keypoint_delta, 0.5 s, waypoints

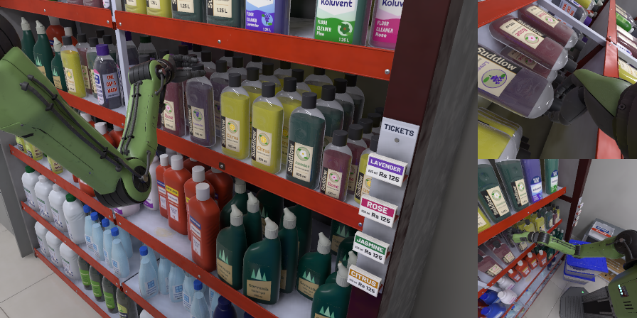R -118 300 1120, 82 12 57, -57 0 82, 28, tips 15 25 124, 22 67 126, 4 68 125, -13 61 121. Base. Camera 534, 0 46 89, 100 0 0

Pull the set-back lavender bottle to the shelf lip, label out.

R499500499491500513509500488t500524493i498483495m500492497r500500500 B500500500
